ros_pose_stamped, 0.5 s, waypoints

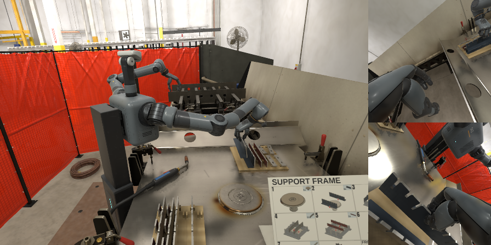R 604 -337 158, 19 18 -97, -75 66 -3, 0, tips 17 39 123, 24 55 125, 6 55 125, -13 40 60. L 517 240 425, 0 -1 -100, -92 39 0, 45, tips 17 -16 123, 26 -78 125, 6 -77 125, -15 -78 121. Base. Camera -410 -1058 714, 58 75 -34, 78 -63 -5
right_pose: {position: {x: 0.6045, y: -0.3373, z: 0.1576}, orientation: {x: -0.412, y: 0.902, z: 0.042, w: 0.125}}
right_gripper: {position: 0.0000}
right_thumb: {thumb_x: 0.0171, thumb_y: 0.0393, thumb_z: 0.1228}
right_index: {index_x: 0.0242, index_y: 0.0550, index_z: 0.1250}
right_middle: {middle_x: 0.0056, middle_y: 0.0553, middle_z: 0.1249}
right_ring: {ring_x: -0.0133, ring_y: 0.0404, ring_z: 0.0597}
left_pose: {position: {x: 0.5166, y: 0.2399, z: 0.4250}, orientation: {x: 0.554, y: -0.832, z: 0.003, w: 0.002}}
left_gripper: {position: 0.0449}
left_thumb: {thumb_x: 0.0172, thumb_y: -0.0162, thumb_z: 0.1232}
left_index: {index_x: 0.0264, index_y: -0.0778, index_z: 0.1246}
left_middle: {middle_x: 0.0056, middle_y: -0.0773, middle_z: 0.1248}
left_ring: {ring_x: -0.0154, ring_y: -0.0781, ring_z: 0.1206}
base: {forward: 0.0000, left: 0.0000, turn_left: 0.000}

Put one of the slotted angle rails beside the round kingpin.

right_pose: {position: {x: 0.5541, y: -0.3651, z: 0.1777}, orientation: {x: -0.268, y: 0.953, z: 0.041, w: 0.136}}
right_thumb: {thumb_x: 0.0202, thumb_y: 0.0656, thumb_z: 0.1108}
right_index: {index_x: 0.0232, index_y: 0.0392, index_z: 0.1178}
right_middle: {middle_x: 0.0056, middle_y: 0.0416, middle_z: 0.1174}
right_ring: {ring_x: -0.0133, ring_y: 0.0418, ring_z: 0.0570}
left_pose: {position: {x: 0.5154, y: 0.2405, z: 0.4254}, orientation: {x: 0.554, y: -0.832, z: 0.003, w: 0.002}}
left_thumb: {thumb_x: 0.0171, thumb_y: -0.0163, thumb_z: 0.1232}
left_index: {index_x: 0.0266, index_y: -0.0785, index_z: 0.1246}
left_middle: {middle_x: 0.0056, middle_y: -0.0775, middle_z: 0.1248}
left_ring: {ring_x: -0.0154, ring_y: -0.0781, ring_z: 0.1204}
